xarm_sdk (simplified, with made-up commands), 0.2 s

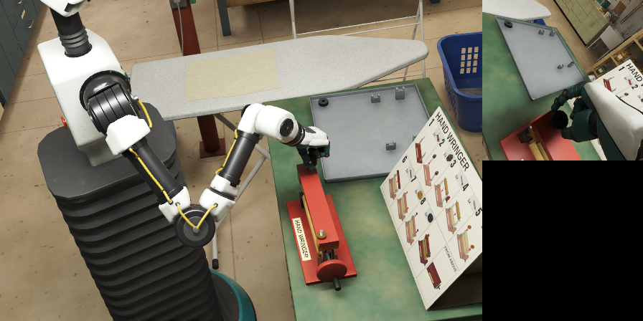R 443 -310 180, 0 0 -100, 98 21 0, 5, tips -3 33 124, 33 63 125, 6 45 74, -10 41 66, -21 40 60. Base. Camera -82 -1406 1291, 22 71 -66, 90 -40 -14
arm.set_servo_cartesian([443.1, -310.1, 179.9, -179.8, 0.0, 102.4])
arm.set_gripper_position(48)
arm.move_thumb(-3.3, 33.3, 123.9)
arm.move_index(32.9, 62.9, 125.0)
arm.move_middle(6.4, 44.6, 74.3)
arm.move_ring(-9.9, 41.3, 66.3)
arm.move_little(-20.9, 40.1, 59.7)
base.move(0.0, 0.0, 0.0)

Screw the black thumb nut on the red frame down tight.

arm.set_servo_cartesian([443.1, -309.9, 180.1, -179.8, 0.0, 102.4])
arm.set_gripper_position(0)
arm.move_thumb(5.6, 40.9, 123.4)
arm.move_index(27.9, 55.6, 123.2)
arm.move_middle(6.4, 44.5, 74.3)
arm.move_ring(-9.9, 41.3, 65.6)
arm.move_little(-21.0, 40.1, 59.3)
base.move(-0.1, 0.0, 0.0)
